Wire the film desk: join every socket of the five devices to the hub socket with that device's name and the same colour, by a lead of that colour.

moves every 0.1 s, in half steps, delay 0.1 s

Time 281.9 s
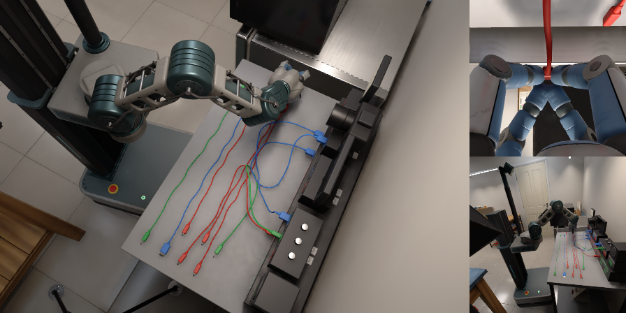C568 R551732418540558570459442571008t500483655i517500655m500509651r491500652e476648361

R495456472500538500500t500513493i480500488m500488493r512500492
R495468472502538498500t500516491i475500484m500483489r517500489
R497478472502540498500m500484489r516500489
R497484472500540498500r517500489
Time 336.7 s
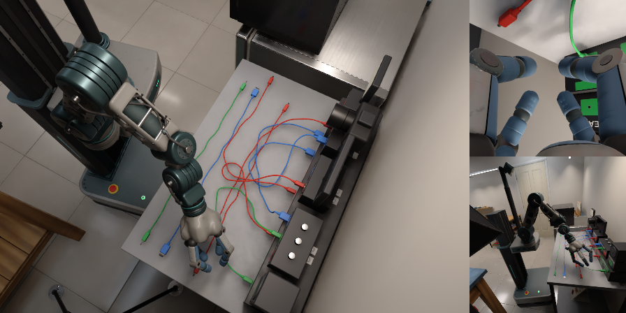C568 R488733274523573436584452475041t500470658i530500657m500530657r471500657e437632343

R492496505508538503500
R492494503508538501500
R494496505508538501500
R494496505508536501500
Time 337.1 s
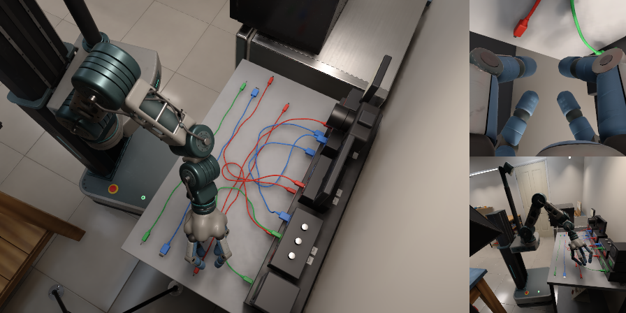C568 R486732274504577437574455450041t500470658i530500657m500530657r471500657e443633344

R490494505508536499500
R490494505508538499500
R492496505508538499500
R492496505508534499500
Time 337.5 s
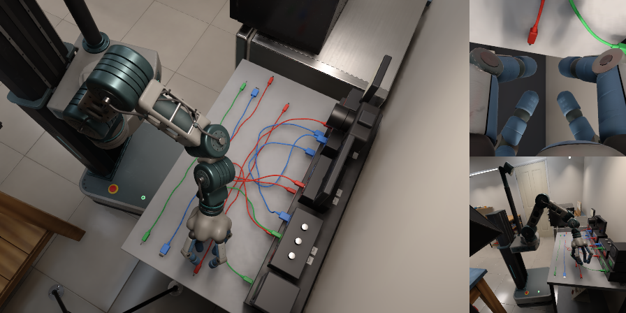C568 R484731276488581443557459429041t500470658i530500657m500530657r471500657e448635344

R492496503506530497500
R492496503504524498500
R496498502504518500500
R496500502504512500500
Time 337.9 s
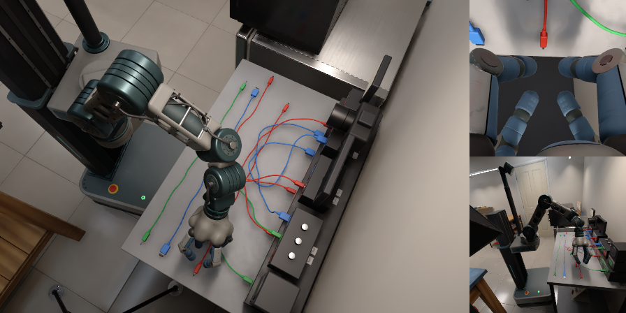C568 R482731277477584451539461416041t500470658i530500657m500530657r471500657e452637343

R498500500502506500500
hold
hold
R500502498496500500500t500501500i499500500r501500500
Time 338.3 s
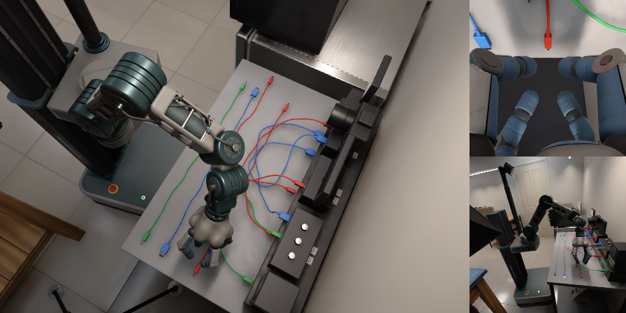C568 R481731277475585454534463414041t500470658i530500657m500530657r471500657e454637342

R497508494492500503500t500505498i493500498m500493498r507500498
R495516490487498507500t500501500i499500500m500499500r501500500
R493524489483498510500t500506498i491500497m500491497r509500497
R492534485475498513500t500499501i502500501m500502501r498500501
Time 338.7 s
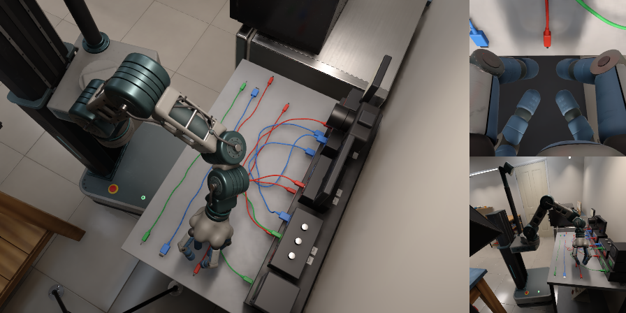C568 R481732276473582449535459416035t500473657i526500657m500527656r474500656e456639342

R490540479471498515500r497500501
R490546479471498515500m500504502
R490548483473498513500
R493548489479498510500
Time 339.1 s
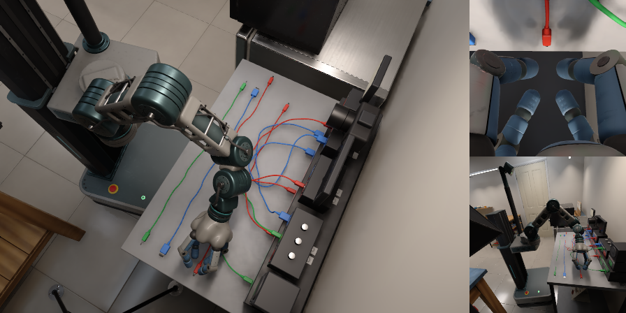C568 R479740271466568435541448425037t500472657i527500657m500528657r473500657e467647343

R495546492487498507500
R498536496494500503500
R498526498
R500514500
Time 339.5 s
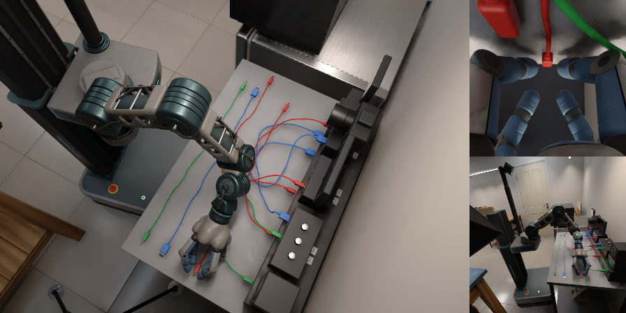C568 R477749269463559428544443431037t500472658i528500657m500528658r472500657e475657342

hold
hold
R500506502t500511500i489500500m500488500r511500500
R500508502
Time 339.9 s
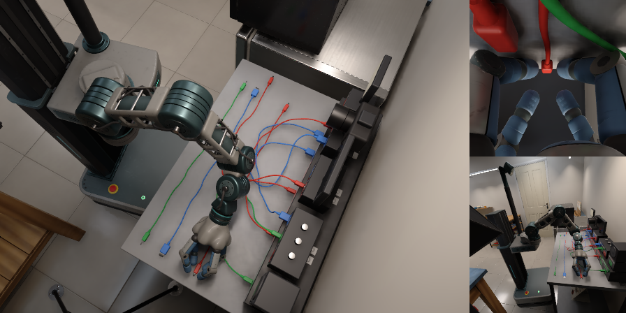C568 R477751269463559428544443431036t500473657i527500657m500528658r473500657e475658342

R500508500t500512500i489500500m500487500r512500500
R500506500t500507497i490500496m500489495r510500496
R498508498t500522487i468500480m500470480r529500481
R498510498t500534476i453500461m500458463r542500464
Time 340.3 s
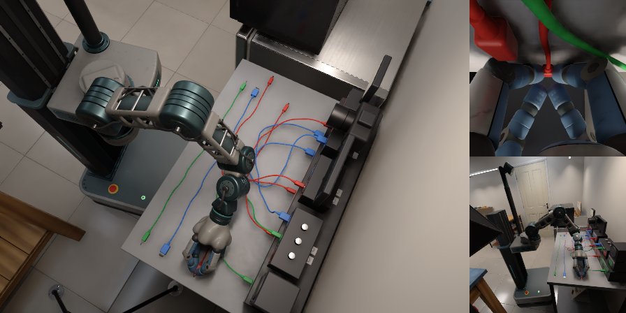C568 R478752269463559428544443431010t500482658i518500658m500512655r488500655e476659342

Rt500537473i450500455m500460462r541500462
Rt500536474i451500456
Rm500462464
R498502500
R498492500
R498476500
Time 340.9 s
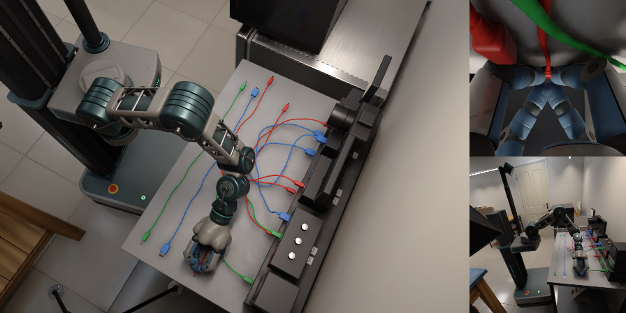C568 R478752269464559428544443431004t500484657i517500657m500507653r491500653e476659342

R498450500t500534476i453500459m500464467r537500467e475468507
R500428500t500529481i458500468m500469475r532500475
R502408504500496500500t500524486i465500476m500475482r526500482
R509398511500490500500t500519490i472500483m500482489r519500488
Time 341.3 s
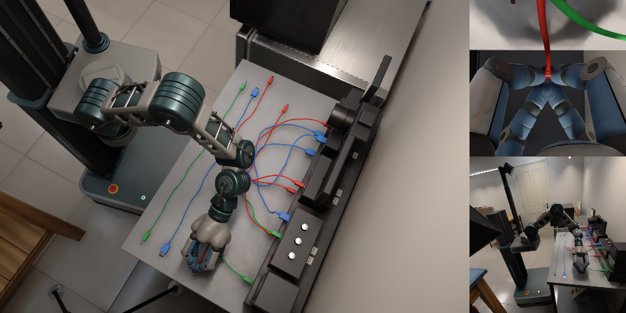C568 R477740269464559428544443431005t500484657i517500657m500507653r491500653e472653343

R517406526500478500500t500520489i470500482m500481487r520500487
R524424538500468500500t500524486i465500477m500476482r525500482
R529446543500464500500t500527483i461500471m500471477r530500477
R529466543500462502500t500530480i457500466m500467472r533500472
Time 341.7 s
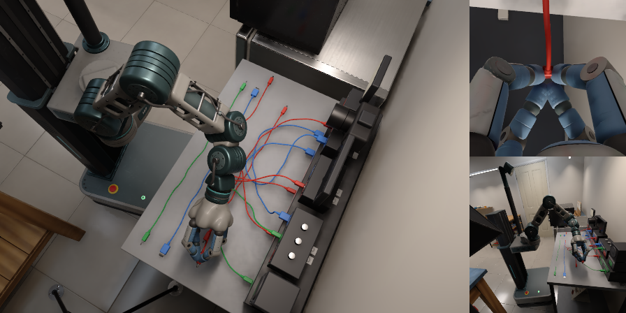C568 R482722275478559423556443440005t500484657i517500658m500508654r491500654e460639350

R529480543500462502500i457500467m500468473r533500473
R531488543500462500500t500525485i464500475m500475481r526500480
R531494545502462500500t500519489i471500482m500482487r519500487
R531500545502462500500t500520489i470500481m500481487r520500486
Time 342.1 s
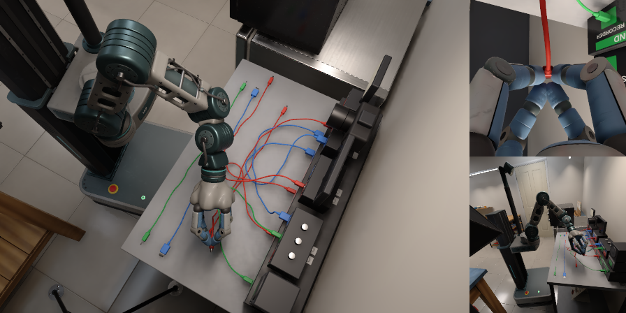C568 R489718285500559419571443458005t500484657i517500658m500508653r491500654e450632356

R529500543502462500500
R529500543502462500500i470500482r520500487
R531502543502462500500i470500481r521500486
R531502543502462500500t500519490i472500483m500483489r518500488
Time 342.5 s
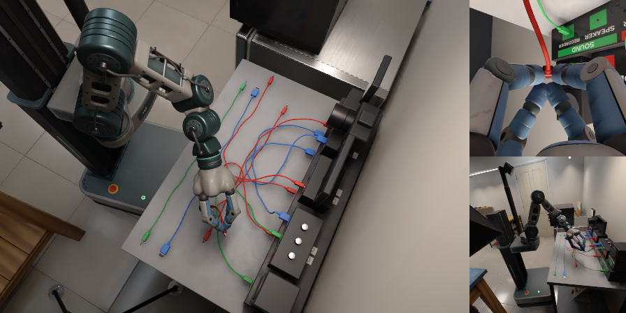C568 R496718294522560423580444479005t500484657i517500658m500508654r490500654e442628359

R531502543500462500500e460498498
R529502541500462500500t500521489i469500481m500480487r521500486e457500495
R531504541502462500500m500480486e463502494
R534508541502460500500t500524486i465500476m500475482r525500482e467502491
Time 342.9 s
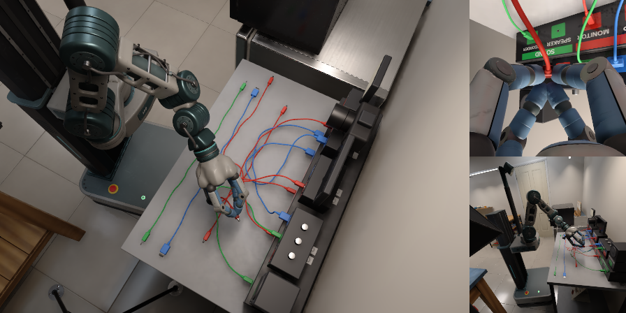C568 R503718303542560432583444502005t500484657i518500658m500508654r490500654e434627359

R538512540502460502500m500476482
R538516536502460500500
R546528533502462500500t500527483i460500471m500472478r530500477
R549538529500462500500t500530479i456500465m500468472r534500472
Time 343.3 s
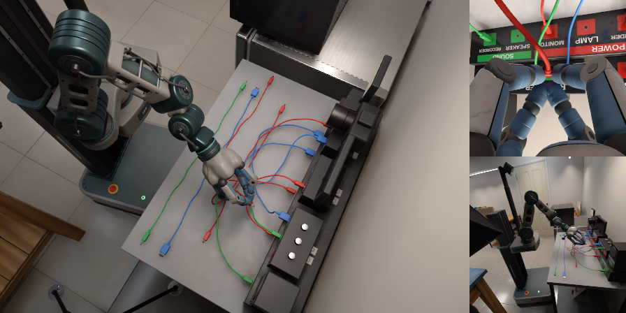C568 R513723313561561450578444527005t500484657i517500658m500508654r491500654e431628357

R552550519500466500500t500533477i453500460m500464468r537500467
R555560508502472500500t500535473i450500454m500461462r540500461
R550564499502480502500t500535474r540500462
R539560492m500462463
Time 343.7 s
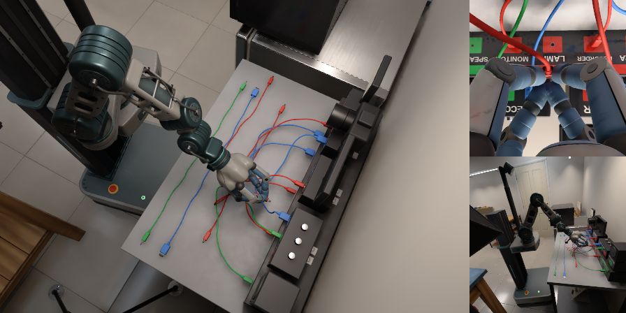C568 R523733316569561462572444541003t500485656i517500658m500507653r491500654e438632353

R525546489500496500500t500534475
R515530490
R508514495
Rt500530479i454500462m500467470r535500469
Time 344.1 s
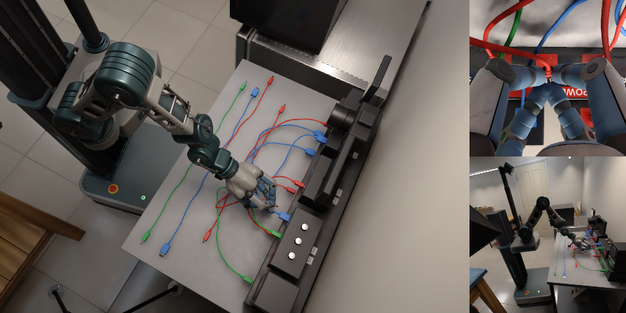C568 R529741314570562465571444544002t500485656i517500658m500507653r491500654e448639349

Rt500526484i460500471m500472478r529500477
Rt500521488i467500478m500479485r523500484
Rt500517491i472500483m500484489r518500488
R502502498
R504506498
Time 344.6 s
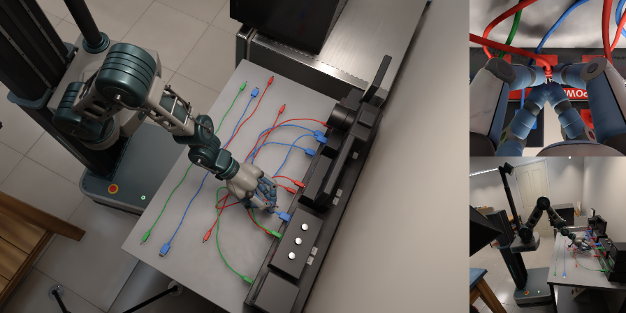C568 R529741314570562465571444544004t500485657i518500658m500507654r490500654e449639349

R508512495
R511518493
R513520491
R513518491
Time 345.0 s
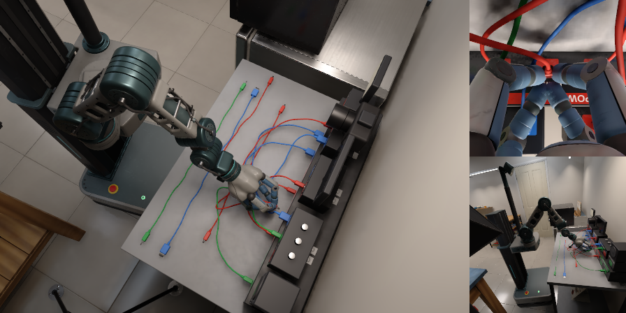C568 R530744313570562465571444544004t500484657i518500658m500508654r490500654e451641348

R511510491
R509504493
R510502495
R512502495
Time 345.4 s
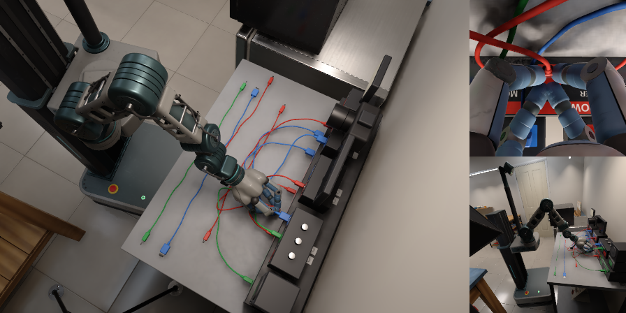C568 R533746311570562465571444544004t500484657i518500658m500508654r490500654e454643346

R512500495
R512500495
R512500495500498498500t500520489i469500481m500480487r521500486
R512502497497498492500t500523486i464500475m500476482r526500481
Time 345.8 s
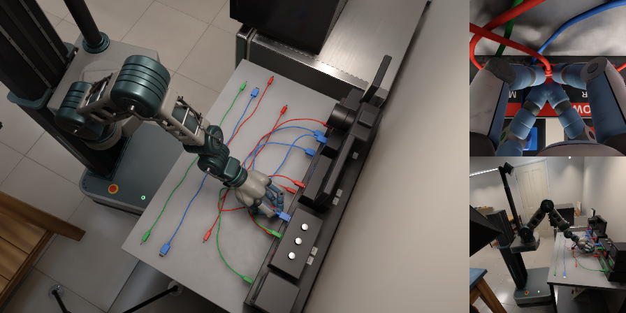C568 R534746310570562464571444543004t500484657i518500658m500508654r490500654e455644346

R515502494495500490500t500526483i460500470m500472477r530500476
R521502492495500492500t500529480i456500465m500468472r534500472
R525500487497500494500t500532478i452500460m500465468r537500467
R529498485497498494500t500534475i449500454m500462463r540500462
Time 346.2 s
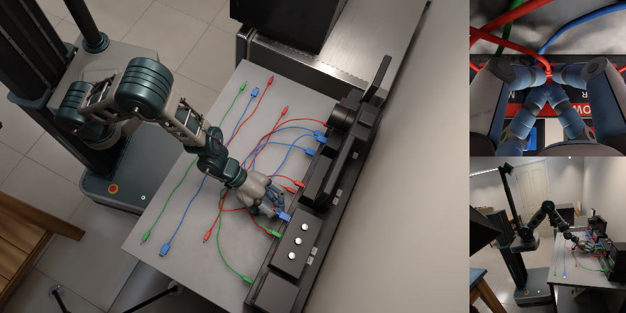C568 R535747310573557463568442545003t500486656i518500658m500507653r491500654e457646346

R531498485497498494500
hold
hold
R512500495t500532476i450500455m500463464
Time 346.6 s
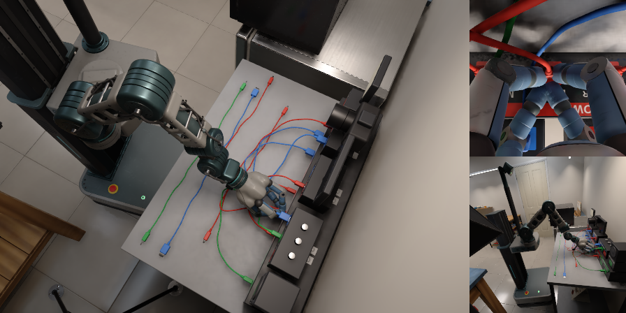C568 R536747310574555463567441546001t500486656i518500658m500506653r491500654e457647345

R502502500t500523484i460500469m500474477r529500476
R498502502t500502496i487500490m500500496r503500495
R496500502t500486501i509500499m500521504r482500503
R487494505t500484502i512500500m500522505r479500504
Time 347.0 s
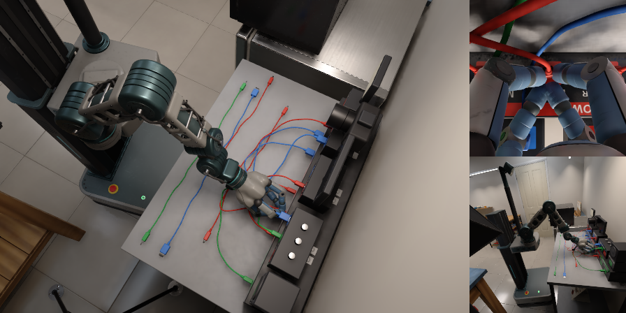C568 R536747310575554463566440546004t500485655i519500658m500508653r490500654e458647346

R473484513500500502500t500484503i513500501r477500505
R460472520t500490502i507500501r482500503
R445460530500502502500t500496501i502500500r488500502
R433450529502512504500t500502500i499500500e440450541
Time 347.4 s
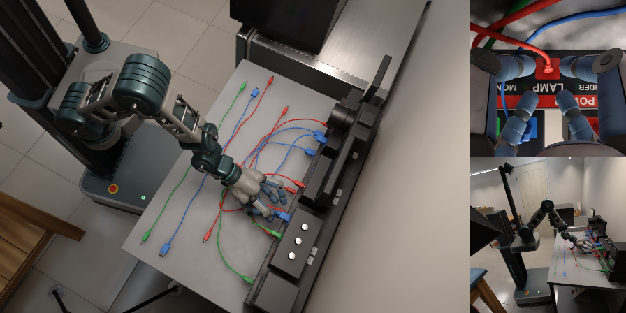C568 R531744313575554463566441546043t500467658i531500658m500528657r468500658e454643348

R430444522503524506500t500504499r503500499
R441448508505532508500r507500499
R458454498505538508500r507500499
R469460491505540510500
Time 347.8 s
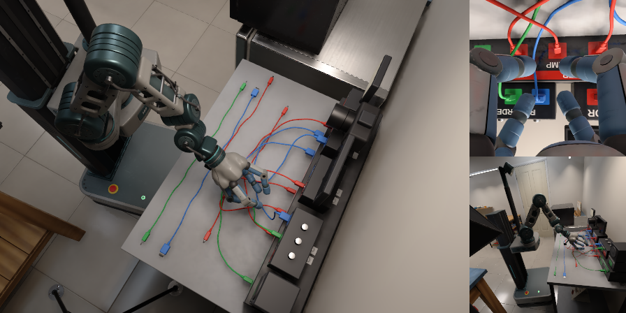C568 R517733317567558454574442535041t500469657i530500658m500529657r466500658e442633357

R475464489507540507500
R476470486507540507500r501500500
R478474484507540507500
R480480484509538507500
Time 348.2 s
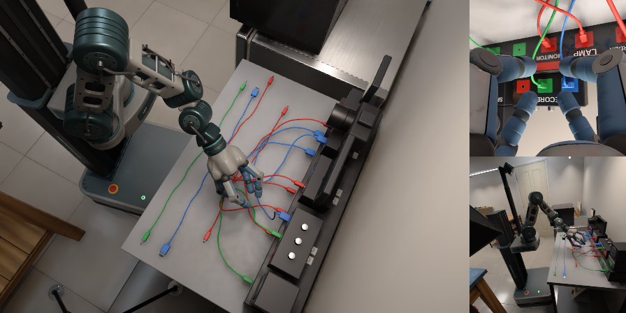C568 R511726314549564441583445510041t500470657i530500658m500529657r470500657e438629361

R478484484509538505500
R478490484509538505500
R480494484509540505500
R480498484508540503500
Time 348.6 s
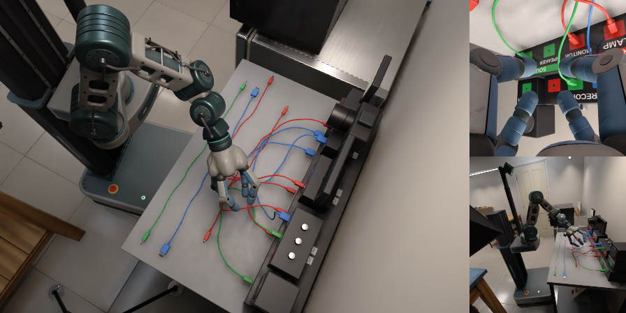C568 R506722311529570434584449483041t500470657i530500658m500529657r470500657e440629362

R478500484508538503500
R476504484510536503500
R478508484510536501500
R478510482510538501500
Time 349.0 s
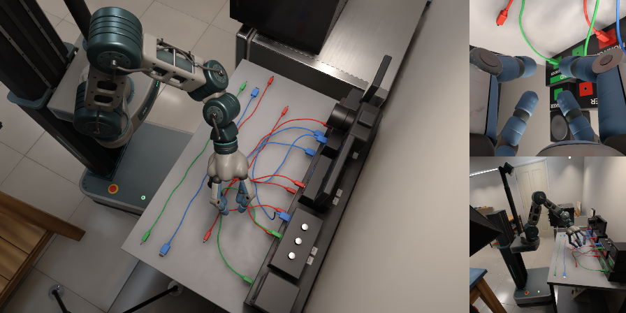C568 R500722307508575434577453457041t500470657i530500658m500529657r470500657e445630361

R476512484510538501500
R476512484510538499500
R476514482510538499500
R476518482508536497500
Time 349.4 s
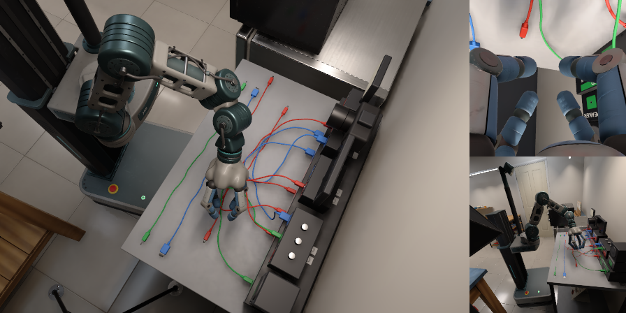C568 R495725304491580440561457434041t500470657i530500658m500529657r470500657e450632359

R476520484508536497500e514518478
R478518486508532497500
R483514488508526497500
R489510493506518497500
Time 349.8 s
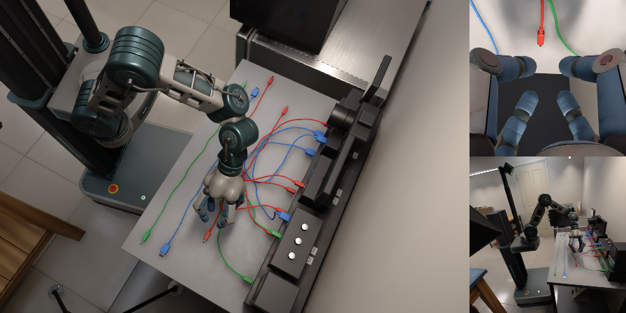C568 R490729301478583449541461418041t500470657i530500658m500529657r470500657e454635354

R492506497502510500500
R496502498500504500500
hold
hold
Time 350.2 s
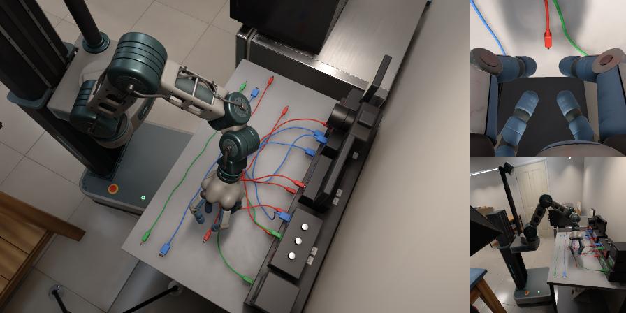C568 R488731300474585453533462413041t500470657i530500658m500529657r470500657e454636353

R500500500
hold
R500502498t500502500i496500499m500496499r504500499
R498506496496500502500t500508497i486500495m500487495r513500495
R495512494490500505500t500503499i494500498m500495498r505500498
R495520490485498508500t500499501i503500501m500503501r497500501
R492528485479498510500r494500503
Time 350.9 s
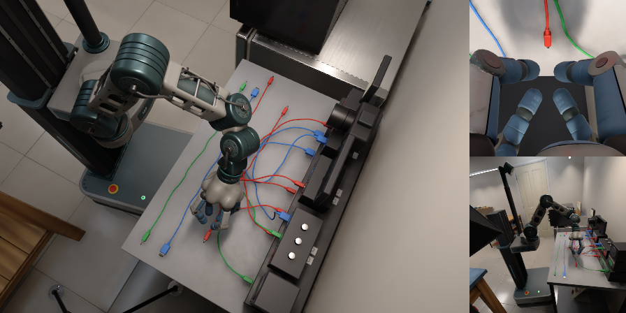C568 R487732299473583451534460415028t500475655i522500655m500521655r478500655e456637353

R488538481473498515500i505500502m500505502
R490544481470498517500
R490546483471498515500
R491548487477498510500
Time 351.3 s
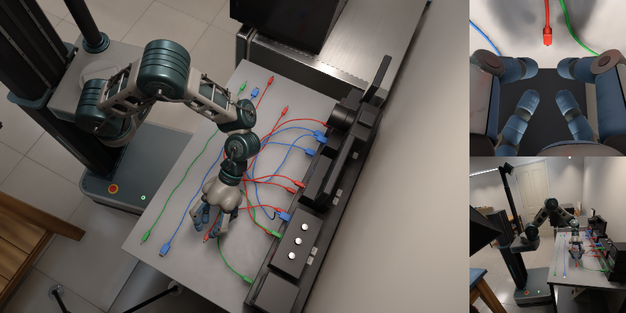C568 R485739295466570437539450423037t500472657i528500657m500528657r472500657e467645356

R493550491485498508500
R497542494490498505500
R500532498
R500518500
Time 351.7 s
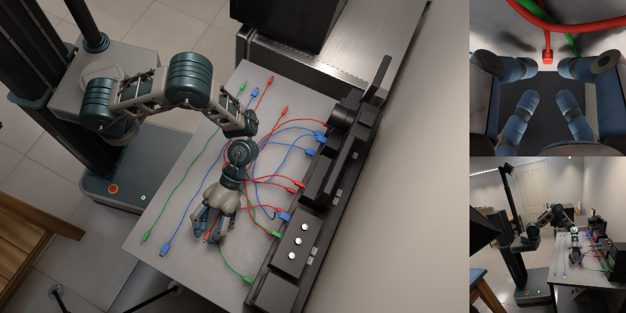C568 R484749293462559428544443430037t500472657i528500657m500528657r472500658e477656357

R500508500
hold
hold
R500506500t500505500i495500500m500495500r506500500
R500508500t500511500i489500500m500489500r512500500
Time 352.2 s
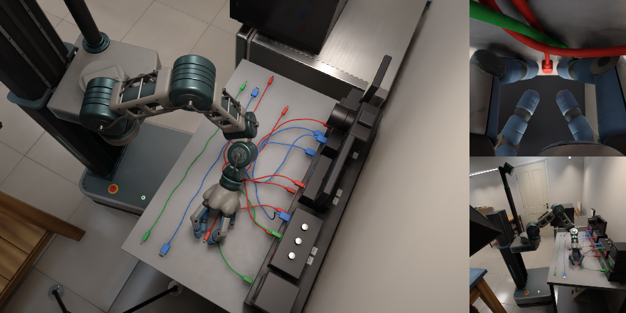C568 R484751292463558428544443431036t500473657i527500657m500528657r472500658e478658357

R500510500t500511501i489500501m500489501r512500500
R500508500t500510500i490500500m500488500r511500499
R498508500t500514493i480500490m500480490r521500489
R498510498t500529481i460500471m500462472r538500472
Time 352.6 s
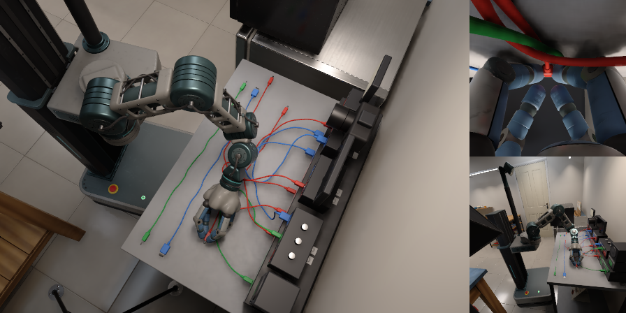C568 R484752293463558428544442431016t500482659i519500659m500517658r484500658e479658358

Rt500535474i452500458m500459463r541500463
Ri453500460m500462466r538500466
Rt500535474i451500457m500461463r539500463
R496502498t500536474i451500456m500460462r540500463
R496492498
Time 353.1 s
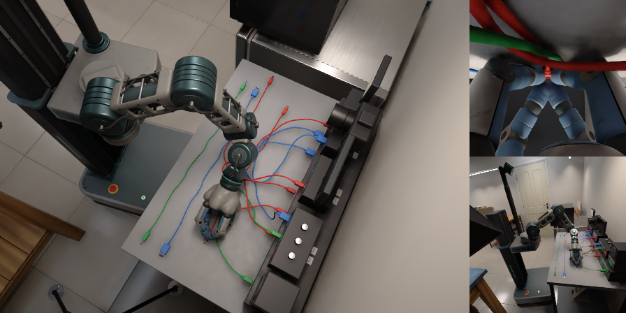C568 R484752293463558428543442431006t500484657i516500657m500509654r493500653e479659358

R496476498
R498450500t500534476i452500459m500462465r538500465
R500426502t500530480i458500467m500467473r532500473
R505406508500496500500t500525486i464500476m500474481r526500481
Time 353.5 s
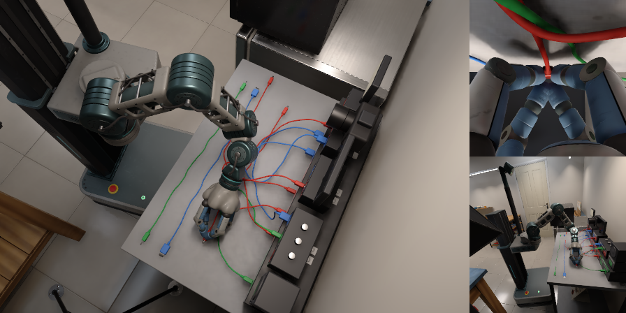C568 R483747292463559428544443431006t500484657i517500658m500509654r493500654e477655358

R511396513500490500500t500520489i471500482m500480487r520500487e447440516
R521404528500480500500t500524486i466500477m500475482r524500482
R531420541500470500500t500527484i462500473m500471478r528500478
R538446552500464500500t500529481i459500469m500468474r531500474
